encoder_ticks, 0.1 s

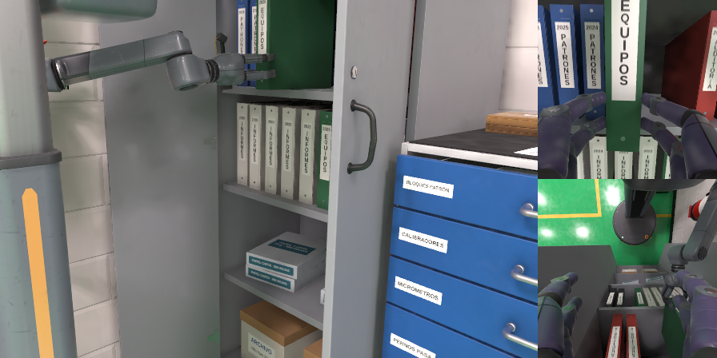R joints 2 141 33 124 -31 82 135, 355 -107 1449, 0 0 -100, 0 100 0, 151, tips 22 -87 176, 22 87 176, -22 87 176, -22 -87 176. L joints -27 20 -17 136 113 28 -19, 593 136 1175, 99 0 10, 0 -100 0, 49, tips 22 28 175, 22 -40 175, -22 -40 175, -22 28 176. Torso joints 847. Camera -326 -885 1164, 66 71 -23, 74 -68 1
2066,3653,2418,3457,1693,2985,3581,151,22,-87,176,22,87,176,-22,87,176,-22,-87,176,1744,2276,1849,3592,3337,2362,1837,49,22,28,175,22,-40,175,-22,-40,175,-22,28,176,847

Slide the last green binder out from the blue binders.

2067,3653,2418,3458,1692,2984,3582,151,22,-87,176,22,87,176,-22,87,176,-22,-87,176,1721,2270,1848,3606,3310,2359,1850,35,22,22,174,22,-30,174,-22,-30,174,-22,18,174,847
